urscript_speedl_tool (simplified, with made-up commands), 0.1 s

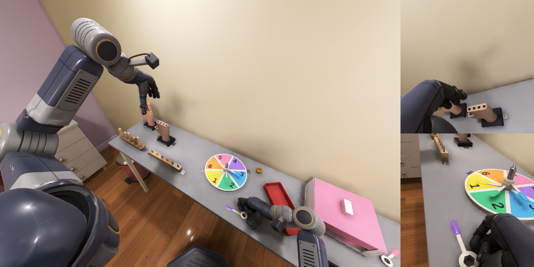R 183 651 176, -46 87 -19, -39 0 92, 24, tips 16 20 107, 17 74 108, 6 44 74, -10 40 66, -22 39 60. L -187 260 449, 0 100 0, -14 0 -99, 96, tips 15 12 123, 21 -106 124, 4 -106 125, -13 -107 122, -28 -104 102. Base. Camera 655, 0 68 73, 100 0 0

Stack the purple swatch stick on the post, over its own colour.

right: speedl(in_tool([-0.004, 0.000, 0.013, 0.00, 0.00, 0.00]), a=5)
right: rq_move(192)
right: set_thumb([0.000, 0.000, 0.000])
right: set_index([0.000, 0.000, 0.000])
right: set_middle([0.000, 0.000, 0.000])
right: set_ring([0.000, 0.000, 0.000])
right: set_little([0.000, 0.000, 0.000])
left: speedl(in_tool([0.000, 0.000, 0.000, 0.00, 0.00, 0.00]), a=5)
left: rq_move(0)
left: set_thumb([0.000, 0.000, 0.000])
left: set_index([0.000, 0.000, 0.000])
left: set_middle([0.000, 0.000, 0.000])
left: set_ring([0.000, 0.000, 0.000])
left: set_little([0.000, 0.000, 0.000])
set_base([0.000, 0.000, 0.00])
